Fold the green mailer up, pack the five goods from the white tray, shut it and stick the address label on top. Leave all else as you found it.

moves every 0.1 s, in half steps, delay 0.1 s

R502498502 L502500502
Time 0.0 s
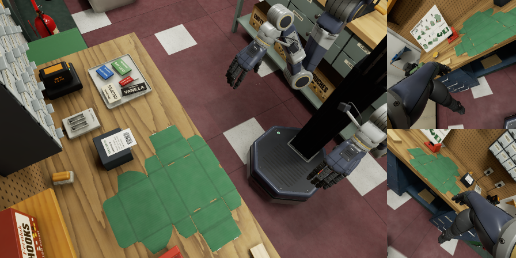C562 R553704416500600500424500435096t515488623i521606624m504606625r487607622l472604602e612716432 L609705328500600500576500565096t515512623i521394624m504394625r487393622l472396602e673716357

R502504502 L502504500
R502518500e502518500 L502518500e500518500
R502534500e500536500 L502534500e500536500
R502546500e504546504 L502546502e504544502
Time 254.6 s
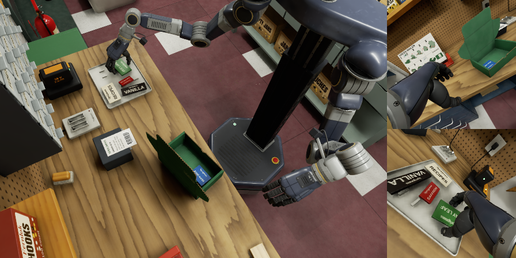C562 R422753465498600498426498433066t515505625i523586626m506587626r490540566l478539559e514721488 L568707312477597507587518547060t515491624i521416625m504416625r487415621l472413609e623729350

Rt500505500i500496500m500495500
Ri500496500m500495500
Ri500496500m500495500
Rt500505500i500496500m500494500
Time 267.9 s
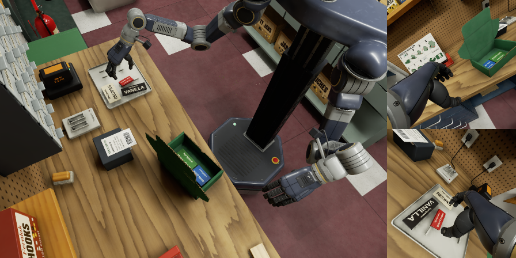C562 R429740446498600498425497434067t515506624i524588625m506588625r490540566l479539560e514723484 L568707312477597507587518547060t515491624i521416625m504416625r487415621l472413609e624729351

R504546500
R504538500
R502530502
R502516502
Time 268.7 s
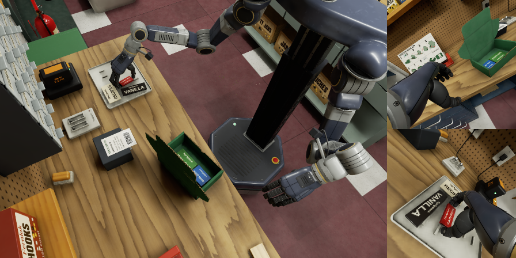C562 R429753446498600498425497434067t515506624i524588625m506588625r490540566l479539560e519726483 L568707312477597507587518547060t515491624i521416625m504416625r487415621l472413609e624729351

R500496504481500492500
R500498504481500492500
R500498502488500495500
hold
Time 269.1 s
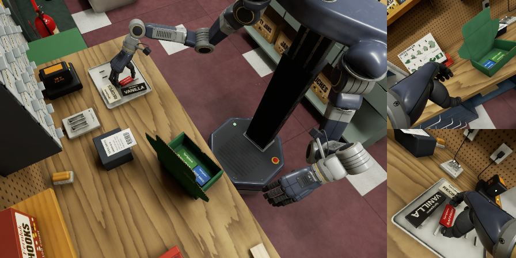C562 R429752446504599485425493434068t515505624i524588625m506588625r490540566l479539560e518725483 L568707312477597507587518547060t515491624i521416625m504416625r487415621l472413609e624729351

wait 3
Rt500501500
R502502502
hold
hold
R502502500t500506500i500495500m500495500
hold
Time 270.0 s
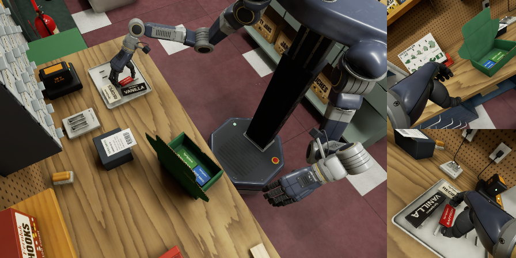C562 R429752446505599484425493434067t515506624i524588625m506588625r490540566l479539560e517725483 L568707312477597507587518547060t515491624i521416625m504416625r487415621l472413609e624729351

Ri500495500m500495500
Rt500505500i500495500m500495500
Rt500505500i500495500m500495500
Rt500501500i500499500m500495500
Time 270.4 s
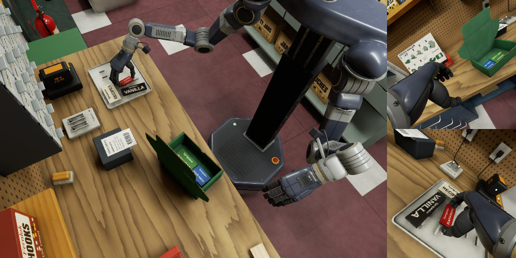C562 R429752446505599484425493434058t515509624i524582625m506582625r490540566l479539560e517725483 L568707312477597507587518547060t515491624i521416625m504416625r487415621l472413609e623729351

Rt500504500i500499500m500499500
Rt500509500i500497500m500498500r500501498l500500499
Rt500514499i499495499m500497499r500500497l501500497
Rm500496499
Rt500514499i499494499m500494499r500500497l501500497
Rr500500497l501500497
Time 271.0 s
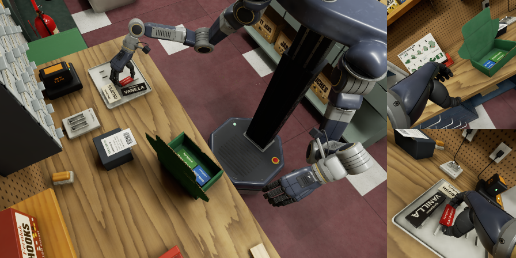C562 R429752446505599484425493434056t515510624i523581625m506581625r490540564l479539557e517725483 L568707312477597507587518547060t515491624i521416625m504416625r487415621l472413609e623729351

Rr500500497
Rt501513499r500500497l500500498
hold
Rr500501497l500501498
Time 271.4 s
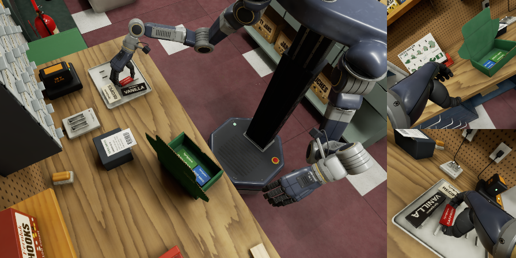C562 R429752446505599484425493434055t515510624i523581625m507581625r490540560l479539554e517725483 L568707312477597507587518547060t515491624i521416625m504416625r487415621l472413609e624729351

hold
hold
R502498500r499501498l500501499
R502494500
R502488500
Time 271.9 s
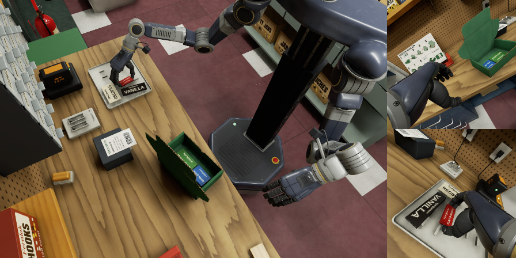C562 R429752446505599484425493434055t515510624i523581625m507581625r490541557l479541552e517725483 L568707312477597507587518547060t515491624i521416625m504416625r487415621l472413609e624729351

R502482502500500500500r500502499l500501499
R502476502
R502472502
R502466500
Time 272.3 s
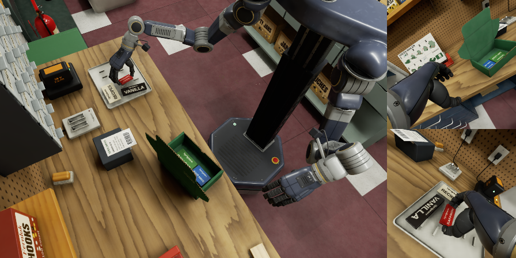C562 R429749446505599484425493434055t515510624i523581625m507581625r490543556l478542551e517724484 L568707312477597507587518547060t515491624i521416625m504416625r487415621l472413609e624729351

R502460500
R502454500
R502456502
R502472500
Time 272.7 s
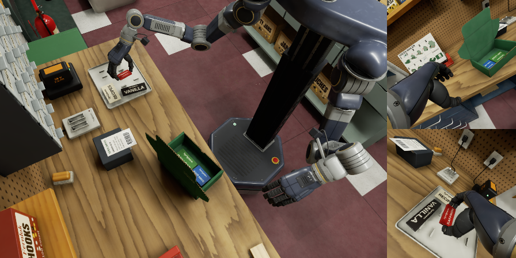C562 R429741446505599484425493435055t515510624i523581625m507581625r490543556l478542551e514723485 L568707312477597507587518547060t515491624i521416625m504416625r487415621l472413609e624729351

R502490500
hold
hold
R506468495
R513436487e481482512
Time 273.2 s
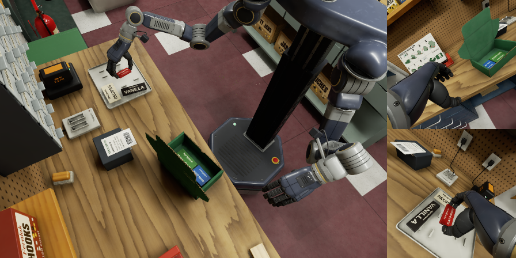C562 R429738446505599484425493434055t515510624i523581625m507581625r490543556l478542551e513722485 L568707312477597507587518547060t515491624i521416625m504416625r487415621l472413609e624729351

R531434463502498502500
R549452439
R561474422504500502500
R567492416504500502500
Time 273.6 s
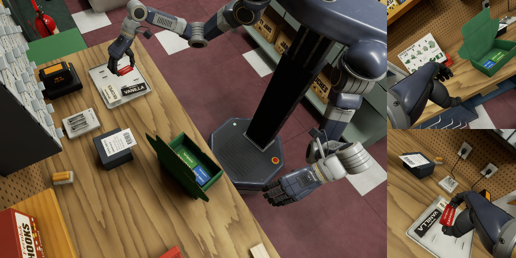C562 R433727440504599485425493434055t515510624i523581625m507581625r490543556l478542551e511720485 L568707313477597507587518547060t515491624i521416625m504416625r487415621l472413609e624729351

R567500416504498502500
R567502416504498502500
R567500416504500502500e506510475
R567500416504498502500
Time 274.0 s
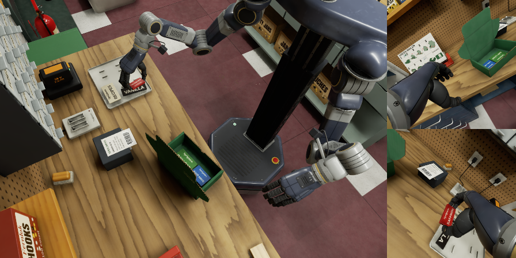C562 R447725422503599488426494433055t515510624i523581625m507581625r490543556l478542551e515725479 L568707312477597507587518547060t515491624i521416625m504416625r487415621l472413609e624729351

R565500416504498502500
R565502416504498502500
R567502416504500502500
R567500416504500502500
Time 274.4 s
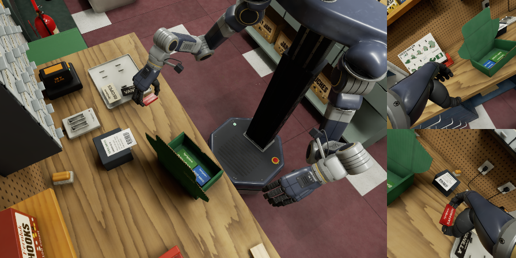C562 R463726401501600492426496432055t515510624i523581625m507581625r490543556l478542551e515726472 L568707312477597507587518547060t515491624i521416625m504416625r487415621l472413609e623729350

R567500416504498502500e478488460
R565500418504498502500e474484456
R565500418504498502500e475484446
R567500416e478482438
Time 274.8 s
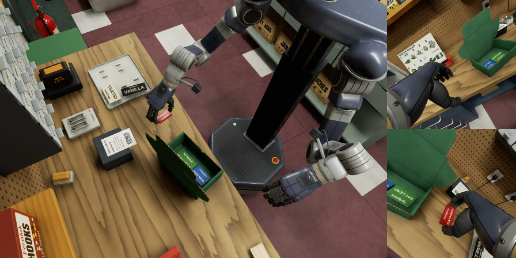C562 R478726383500600496427497432055t515510624i523581625m507581625r490543556l478542551e511724463 L568707312477597507587518547060t515491624i521416625m504416625r487415621l472413609e624729351

R567502416502500502500e480478433
R565500418504500504500
R565500418504498504500
R565500418504498502500
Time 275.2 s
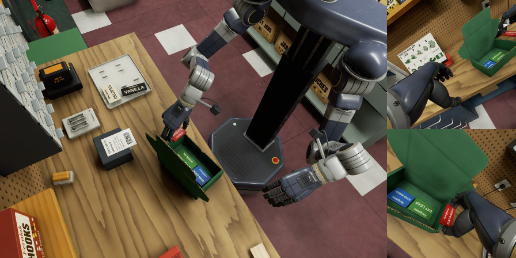C562 R492726365499600499427498432055t515510624i523581625m507581625r490543556l478542551e506720448 L568707312477597507587518547060t515491624i521416625m504416625r487415621l472413609e623729350

R565500416
R565502418502500502500
R562514424502498502500e516468428
R552528433502498502500
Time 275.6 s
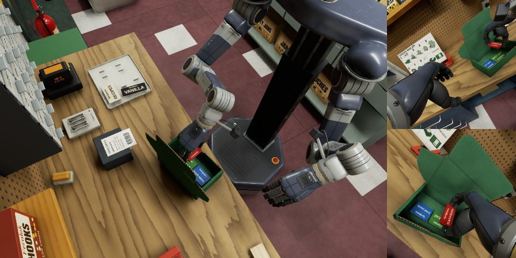C562 R505727348498600501428499431055t515510624i523581625m507581625r490543556l478542551e508713430 L568707312477597507587518547060t515491624i521416625m504416625r487415621l472413609e623729350

R528554457
R507574483500500500500
R496576498
R494564503
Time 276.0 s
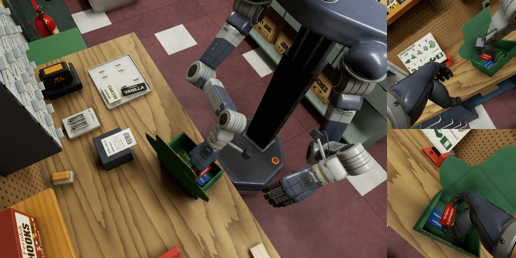C562 R514738336497600504428500431055t515510624i523581625m507581625r490543556l478542551e512712424 L569707312476597507587518547060t515491624i521416625m504416625r487415621l472413609e624729351

R496550502
R500536502
R500520504t500513499i501494500m499494498
hold
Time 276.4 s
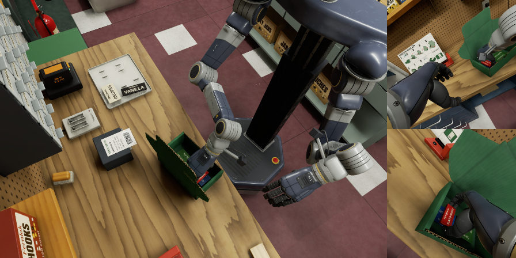C562 R513750335497600504428500431055t515510624i523581625m507581625r490543556l478542551e515716427 L568707312477597507587518547060t515491624i521416625m504416625r487415621l472413609e624729351

hold
hold
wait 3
R498496504
hold
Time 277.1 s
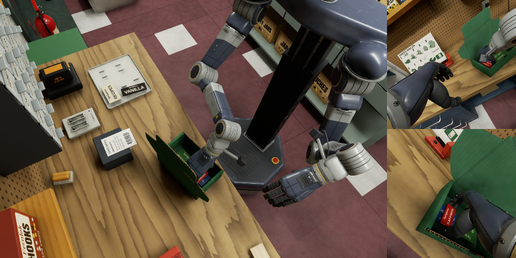C562 R513751336497600504428500431055t515510624i525581625m506581624r490543556l478542551e515717427 L569707312476597507587518547060t515491624i521416625m504416625r487415621l472413609e624729351

hold
hold
Rt501507500i500497500m500497500
Rt499500500i500499500m500499500
Rt500498500i500502500m500501500
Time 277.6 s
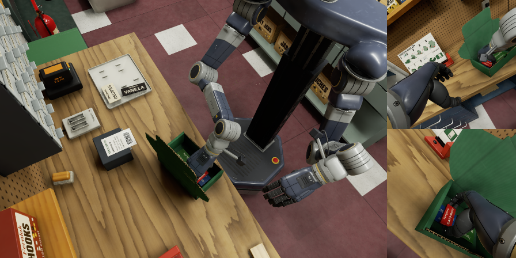C562 R512750336497600504428500430056t515510624i525581625m506581625r490543556l478542551e515717428 L569707312476597507587518547060t515491624i521416625m504416625r487415621l472413609e624729351

Rt500497500i500503500m500503500
Rt500497500i500504500m500504500
Rt500497500i500504500m500504500
Rt500499500i500504500m500503500r500499504l500499503
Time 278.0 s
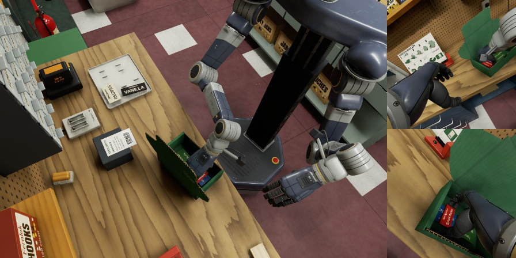C562 R513750336497600504428500430062t515507624i525584625m506584625r490543556l478542551e515717428 L569707312476597507587518547060t515491624i521416625m504416625r487415621l472413609e624729351

Ri499502500
Rr500498507l501498506
Rl500499504
R502482504r500501503l500500503e492490495
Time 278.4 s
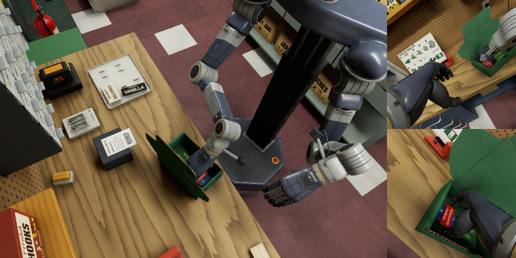C562 R513750336497600504428500430066t515506624i524587625m506586625r490542559l478541553e515717428 L569707312476597507587518547060t515491624i521416625m504416625r487415621l472413609e624729351

R502454504r500500502l500500502
R502428504r500500502
R502416504
R499416512500498500500l500500501
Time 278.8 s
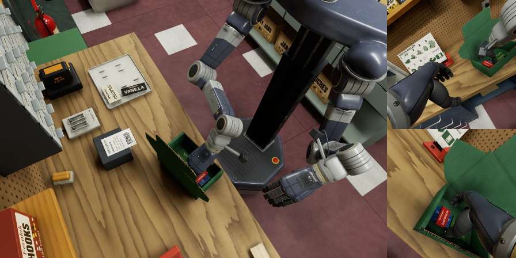C562 R513742336497600503428500431066t515506624i524587625m506587625r490541564l478540558e513714425 L568707312477597507587518547060t515491624i521416625m504416625r487415621l472413609e624729351

R488420525502492500500r500499501
R470438545502486500500e466486523
R452466567502478500500
R439486582502472498500l501499501
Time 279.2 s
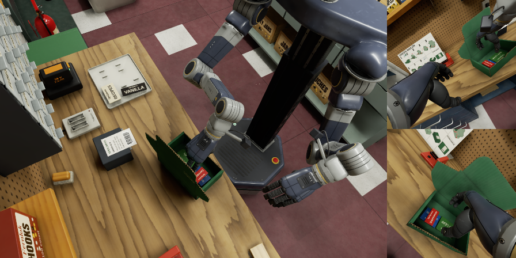C562 R510725341496600504432500426066t515506624i524587625m506587625r490540566l478540559e508710425 L569707312476597507587518547060t515491624i521416625m504416625r487415621l472413609e624729351

R435494586502470498500
R437496586502470498500
R437496584502470498500e487516583
R437496584502470498500e489510577
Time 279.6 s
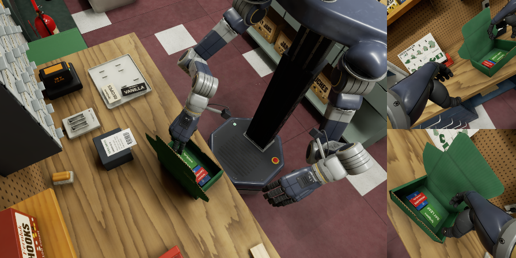C562 R496723359496600504450502414066t515506624i524587625m506587625r490540566l479539560e503715444 L568707312476597507587518547060t515491624i521416625m504416625r487415621l472413609e624729351

R437496584502470498500e494508571
R437496584502470498500
R437496584502468498500
R439496584502468498500
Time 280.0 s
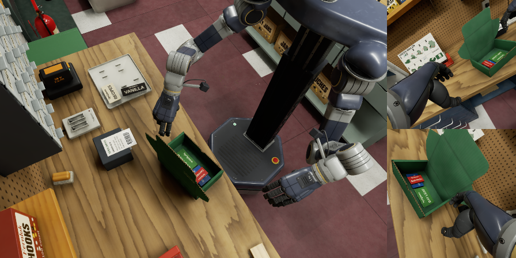C562 R482723376497600504471503404066t515506624i524587625m506587625r490540566l479539560e502717460 L568707312476597507587518547060t515491624i521416625m504416625r487415621l472413609e624729351

R437496584502470500500
R437494584502470500500
R437496584502470498500
R437496582502470498500e479470536
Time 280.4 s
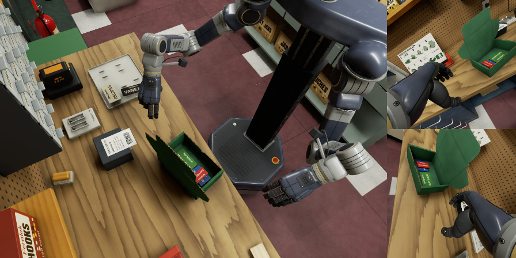C562 R468722394497600504494504400066t515506624i524587625m506587625r490540566l479539560e501716470 L568707312477597507587518547060t515491624i521416625m504416625r487415621l472413609e624729351

R439496582502470498500e475464534
R439494584502470500500
R439494584502470500500
R439496582504470500500
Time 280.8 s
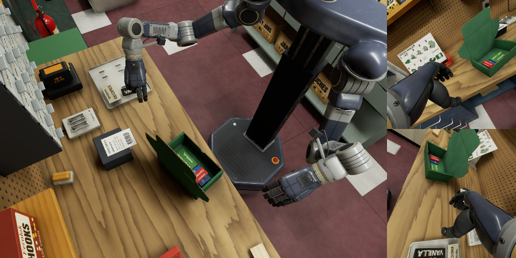C562 R454721412497600504517505402066t515506624i524587625m506587625r490540566l479539560e496709477 L568707312477597507587518547060t515491624i521416625m504416625r487415621l472413609e624729351

R439500582504470498500
R446518573502474498500
R461544554500480500500
R479564534502488502500
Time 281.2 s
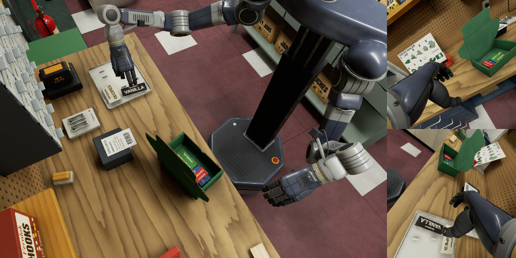C562 R440722429498600505537505407066t515506624i524587625m506587625r490540566l479539560e490699480 L568707312477597507587518547060t515491624i521416625m504416625r487415621l472413609e624729351

R493568515502494502500
R500552502
R502524500
hold
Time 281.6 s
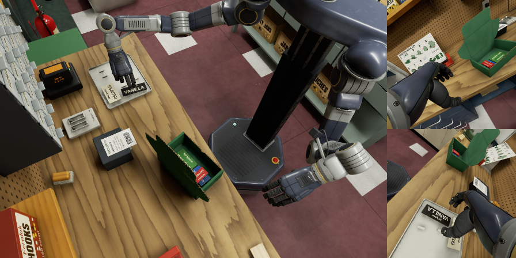C562 R437736434498600506543506410066t515506624i524587625m506587625r490540566l479539560e491701480 L568707312477597507587518547060t515491624i521416625m504416625r487415621l472413609e624729351

R504498500
hold
R502506500t500509500i500492500m500492500
R502518500t500504500i500499500m500499500
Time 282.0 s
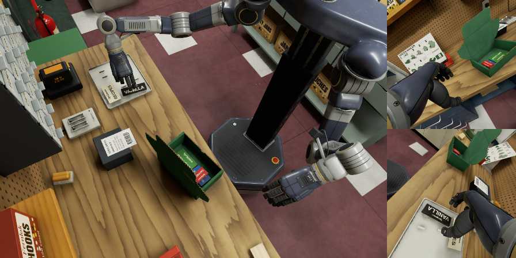C562 R437737434497600506543506410066t515506624i524587625m506587625r490540566l479539560e492702480 L568707312477597507587518547060t515491624i521416625m504416625r487415621l472413609e624729351

R502528502t501508500i500497500m500497500r500500498l500501498e504504502
R502532502t500504500i500495500m500495500r500501500l500501500e504504502
R502530502t500504500i500495500m500495500r500500501
R502530500t500504500i500495500m500496500r500500501l500500501
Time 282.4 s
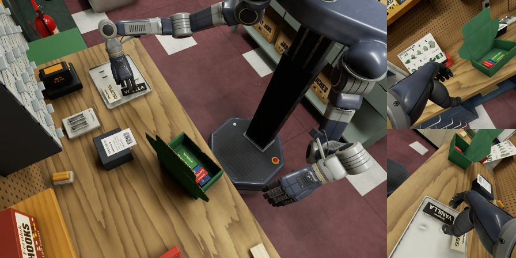C562 R437742434497600506543506410053t515514624i524582625m506582625r490540565l479539559e492703480 L568707312477597507587518547060t515491624i521416625m504416625r487415621l472413609e624729351

R502526500t500502500i500499500m500499500
R502520500t500506500i500497500m500498500r500500498l500500499
R502514502t500501500i500499500m500499500r499500500l500499500
R502512502t500505500i500496500m500497500r500500499l500500499
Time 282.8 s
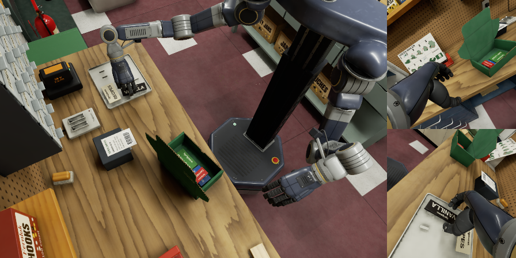C562 R437748434497600506543506410045t515517624i524578625m506578625r490540566l479540559e493704479 L568707312477597507587518547060t515491624i521416625m504416625r487415621l472413609e624729351

R502512500t500498500i500499500m500499500r500500501l500500501
R502514500
R502510500i500501500
hold
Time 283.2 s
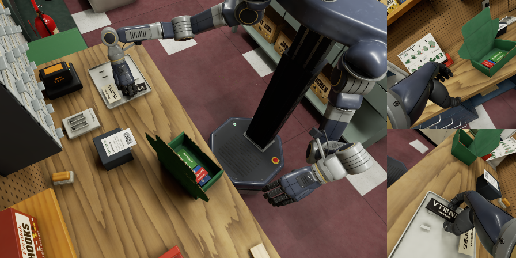C562 R436751434497600506543506410042t515518624i524575626m506576625r490540566l478539560e494705479 L568707312477597507587518547060t515491624i521416625m504416625r487415621l472413609e624729351

hold
R504498502
hold
hold
